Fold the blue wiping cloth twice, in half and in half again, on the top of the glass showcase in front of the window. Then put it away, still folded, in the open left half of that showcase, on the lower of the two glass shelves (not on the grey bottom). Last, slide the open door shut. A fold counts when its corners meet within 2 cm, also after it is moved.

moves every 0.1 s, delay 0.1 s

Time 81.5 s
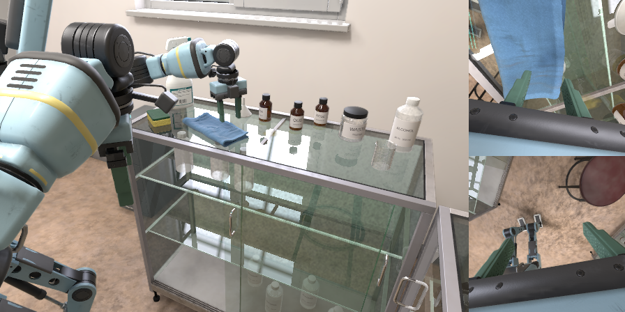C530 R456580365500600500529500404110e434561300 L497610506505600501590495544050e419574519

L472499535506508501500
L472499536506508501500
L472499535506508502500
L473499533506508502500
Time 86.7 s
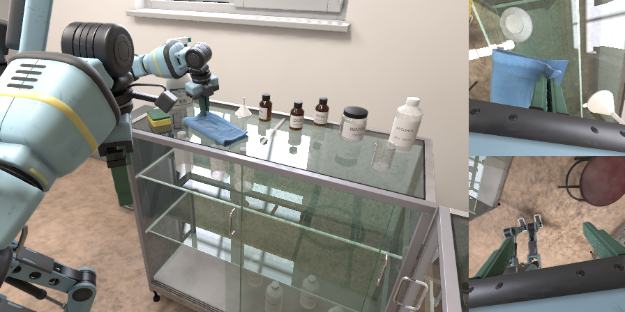C530 R456580365500600500529500404110e434561300 L475613529506598517575484564004e401579542

L502480493
L503486495500500499500
L505499501
L505512507
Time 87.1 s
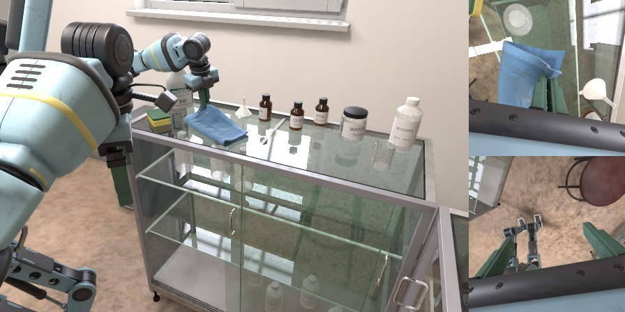C530 R456580365500600500529500404110e434561300 L477608527508598518575483563004e402577541

L503520510
L501521510
L500517507
L500511504e497502503
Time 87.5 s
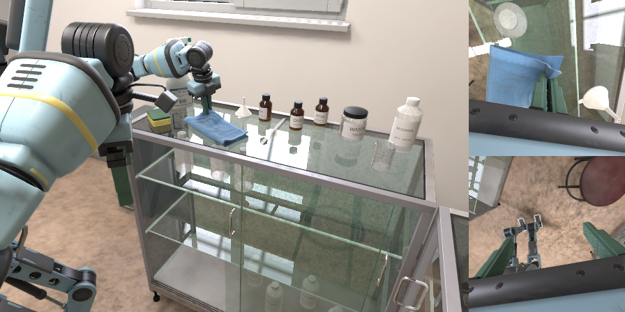C530 R456580365500600500529500404110e434561300 L478616531508598517575483563004e401581542

L500506502
hold
hold
hold
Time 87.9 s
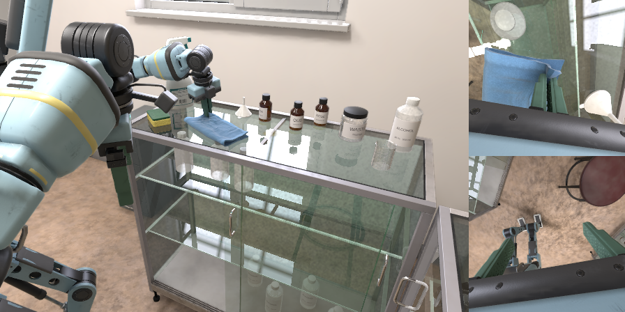C530 R456580365500600500529500404110e434561300 L478618532508598518575483563004e401581543

L501501502
L502503504499500499510
L503505504498500498506
L503506504498500499512
L505504504498501500500
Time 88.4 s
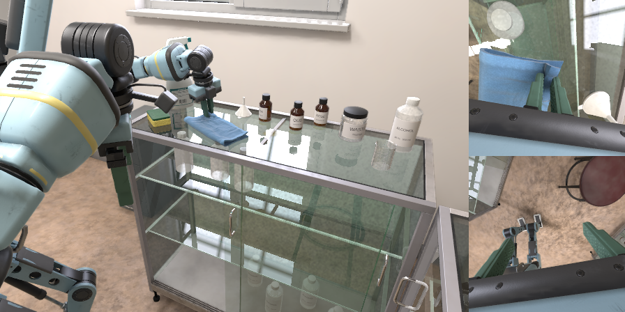C530 R456580365500600500529500404110e434561300 L479619533509598516575483564010e400582543

L506501505498501501526
L506497505
L505492504501500501509
L502486501503502500500
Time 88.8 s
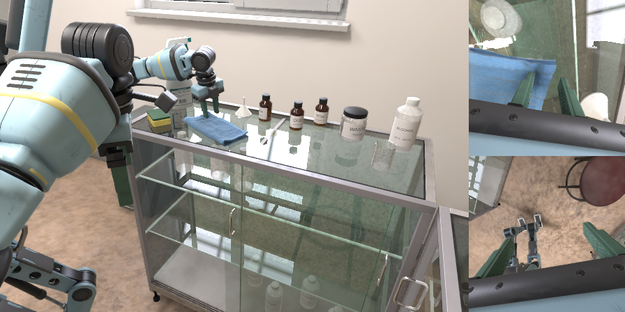C530 R456580365500600500529500404110e434561300 L481619535508599514576485563045e403581541

L497482499503505500500
L492484497503510502500
L489489495503514504500
L490494495503513504500
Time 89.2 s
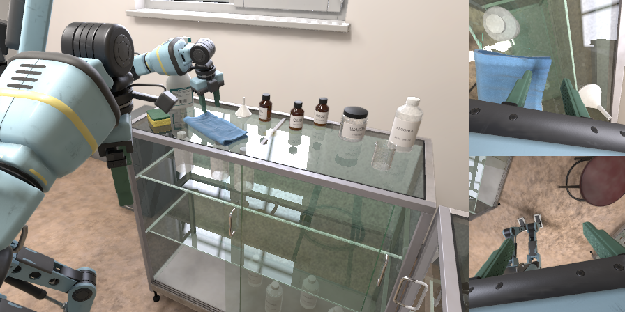C530 R456580365500600500529500404110e434561300 L479612534508598517583484554047e402578542

L493496496502509503500
L496498497
L498499499500501500500
hold
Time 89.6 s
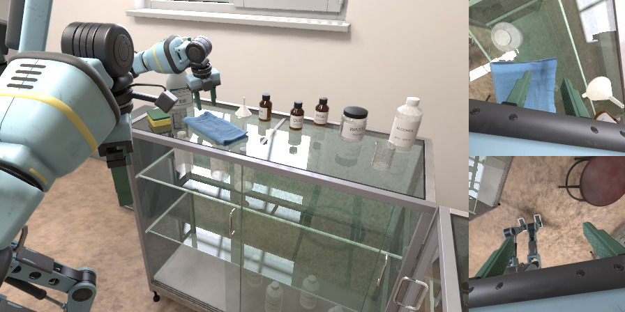C530 R456580365500600500529500404110e434561300 L476611533506598519589486544047e401578543

hold
L500500500500505500500
L499500500501510501500
L496501500501518501500e493499506
